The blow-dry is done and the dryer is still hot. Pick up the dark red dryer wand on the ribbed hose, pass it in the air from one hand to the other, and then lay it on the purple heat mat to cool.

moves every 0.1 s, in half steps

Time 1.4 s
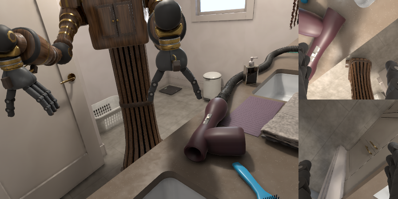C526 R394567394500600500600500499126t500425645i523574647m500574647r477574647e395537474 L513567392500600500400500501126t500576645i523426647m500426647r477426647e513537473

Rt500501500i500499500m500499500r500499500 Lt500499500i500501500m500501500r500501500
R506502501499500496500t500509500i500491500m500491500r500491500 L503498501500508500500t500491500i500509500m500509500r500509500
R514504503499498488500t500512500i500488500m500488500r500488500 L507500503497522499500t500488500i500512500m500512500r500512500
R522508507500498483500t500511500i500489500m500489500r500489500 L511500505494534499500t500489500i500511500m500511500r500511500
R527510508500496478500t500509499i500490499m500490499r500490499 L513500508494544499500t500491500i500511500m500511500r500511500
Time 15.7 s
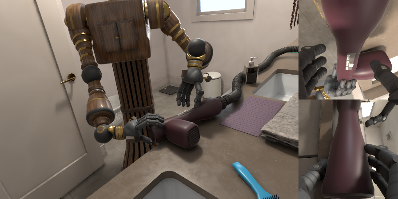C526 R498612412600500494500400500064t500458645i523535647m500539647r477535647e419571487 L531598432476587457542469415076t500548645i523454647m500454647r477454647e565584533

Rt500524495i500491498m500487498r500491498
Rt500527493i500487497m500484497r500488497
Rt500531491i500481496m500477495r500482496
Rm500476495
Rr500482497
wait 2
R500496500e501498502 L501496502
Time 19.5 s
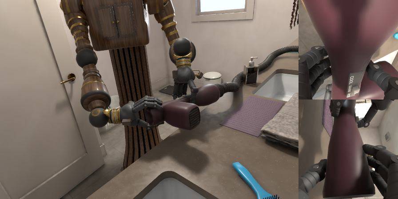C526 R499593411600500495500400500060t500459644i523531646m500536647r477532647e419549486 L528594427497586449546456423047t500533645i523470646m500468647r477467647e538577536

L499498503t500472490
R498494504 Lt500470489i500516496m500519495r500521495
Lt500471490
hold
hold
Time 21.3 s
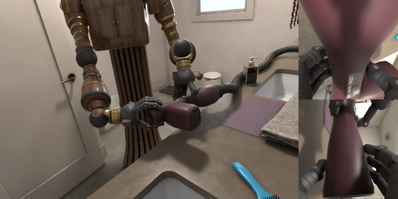C526 R498593411600501494501400501066t500456644i523534647m500539647r477535647e419549486 L528596428497586450547457423045t500532644i523470646m500469646r477467646e538578536

R499506506t500485500i500518500m500513499r500518499e499476481 L498498501
Rt500484500m500511500r500515499e498474479 L499498503
R491504504t500491500
R479502502t500500501e491526518 L499496503
R461500503t500504501e485554542 L507494503
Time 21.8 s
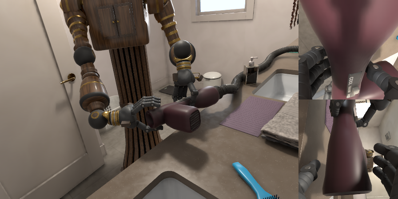C526 R496595412600501495501400500092t500442644i523551647m500552647r477552647e418548484 L528597428497586450546457423045t500532644i523470646m500469646r477467647e538577537

R444498507 L521494505500498500500
R430496511499502498500 L536496510500496500500
R424494516499504498500t500501500 L548498513498494501500
R425492522500506500500 L558498514498492501500
R431488530500512500500 L567498517500490500500
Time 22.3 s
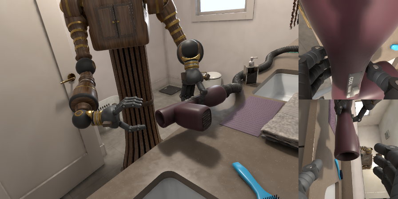C526 R478594414600501492501400500088t500446645i523552647m500552647r477552646e410564499 L538598429498587450550458425045t500532644i523471646m500469646r477467646e551573540

R433486536499516498500 L572498517500488500500
R435484539499516498500 L580500518501488502500
R438484540499516498500 L591502520501486502500
R446484534501514497500 L597504521501486502500
R459488528501512497500 L598506520500486500500
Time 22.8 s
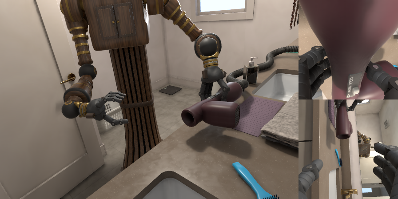C526 R461591424597501477501400500088t500446645i523552647m500552647r477552646e402576522 L561600434502588452560460430045t500532644i523471646m500469646r477467647e575558546

R474492518499508498500 L590508519500486500500
R487496509 L579512517500488500500
L565514514500490500500
L548512511498494501500
L530506509498496501500
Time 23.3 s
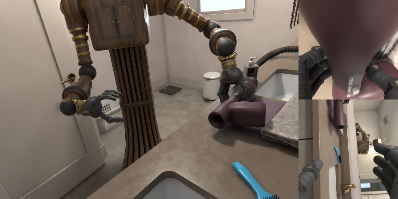C526 R457590426597500474500400500088t500446645i523552647m500552647r477552646e400578526 L582605437506588453568462437045t500532644i523471646m500469646r477467647e587545550

L512498504499498498500
hold
hold
hold
L499496503
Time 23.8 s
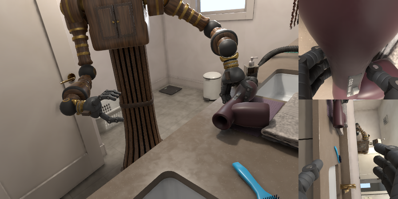C526 R457590426597500474500400500088t500446645i523552647m500552647r477552646e400578526 L583605438507588454569462438045t500532644i523471646m500469646r477467647e587544550

hold
L499494503
hold
hold
hold
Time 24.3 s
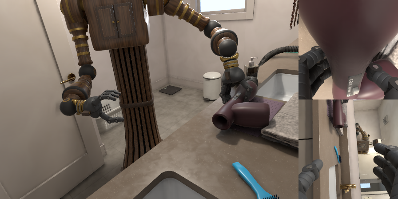C526 R457590426597500474500400500088t500446645i523552647m500552647r477552646e400578526 L583605438507588454569462438045t500532644i523471646m500469646r477467647e587544550

hold
hold
hold
hold
L498500504497506499500
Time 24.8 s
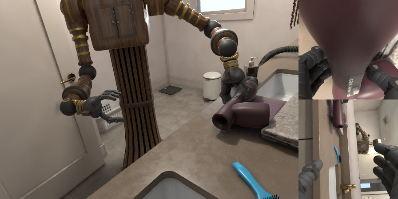C526 R457590426597500474500400500088t500446645i523552647m500552647r477552646e400578526 L583605438507588454569462438045t500532644i523471646m500469646r477467647e587544550

L498506504496508498500
L501510504497510495500
L501512504496510498500t500478494i500512498m500514497r500516496
L499512503t500492498i500504499m500505499r500505499
L499508503t500501500i500499500m500499500r500499500
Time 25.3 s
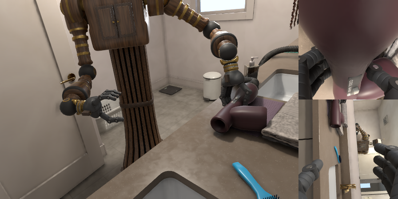C526 R457590426597500474500400500088t500446645i523552647m500552647r477552646e400578526 L583609438505588452565461435046t500532644i523470646m500469646r477467647e586546551

L498500501499502498500t500501500i500499500m500499500r500499500
L499498503t500501500
hold
hold
hold
hold
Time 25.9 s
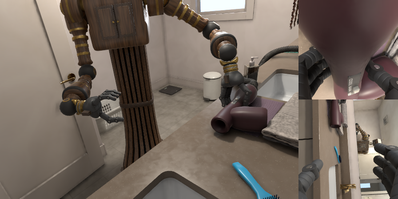C526 R457590426597500474500400500088t500446645i523552647m500552647r477552646e400578526 L583609438505587452564460434050t500534644i523467646m500466647r477465647e586546551

L499496503t500501500i500501500m500499500r500499500
L501494504t500511500i500490500m500490500r500489499
L499490506t500515500i500486500m500486500r500486499
L499488506i500485499m500488500r500489499
L496484508t500507500i500493500m500495500r500496500
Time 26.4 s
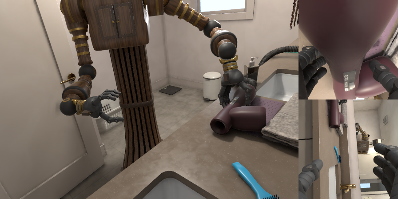C526 R457590426597500474500400500088t500446645i523552647m500552647r477552646e400578526 L583607439505587452564460434075t500547645i523454646m500454647r477453646e587544552

L491474508t500502500i500499500r500501500
L484460508m500501500
L475448505t500499500
L458436495m500501500
R498498501 L445430484
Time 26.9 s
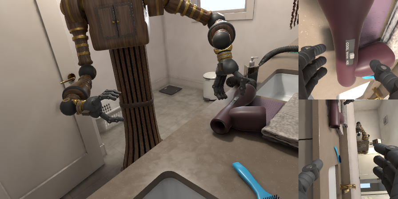C526 R457590426597500474500400500088t500446645i523552647m500552647r477552646e400578526 L575594440505587452564460434075t500547645i523455647m500454647r477455646e593535551

L444436478
L449446479
L462456483
L472468487
L487484495
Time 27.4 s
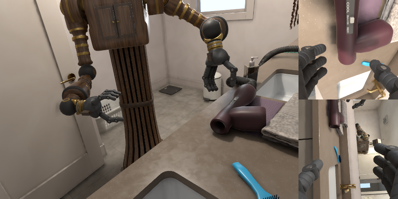C526 R457590426597500474500400500088t500446645i523552647m500552647r477552646e400578526 L564582435505587452564460434075t500547645i523455647m500454647r477455646e587544544

L496494498
hold
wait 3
L500500500
L500502500
hold
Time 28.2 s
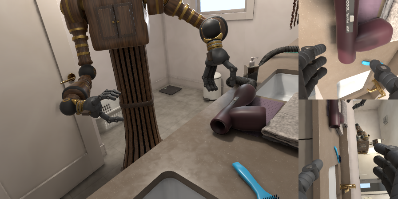C526 R457590426597500474500400500088t500446645i523552647m500552647r477552646e400578526 L564582435505587452564460434075t500547645i523455647m500454647r477455646e586545544

hold
hold
hold
hold
hold
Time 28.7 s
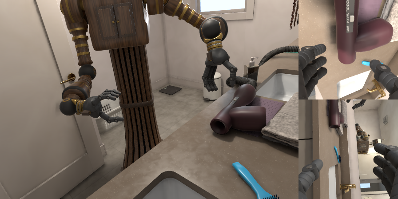C526 R457590426597500474500400500088t500446645i523552647m500552647r477552646e400578526 L564582435505587452564460434075t500547645i523455647m500454647r477455646e586545544

hold
hold
hold
hold
hold
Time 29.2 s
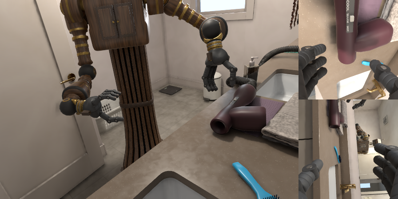C526 R457590426597500474500400500088t500446645i523552647m500552647r477552646e400578526 L564582435505587452564460434075t500547645i523455647m500454647r477455646e586545544

done
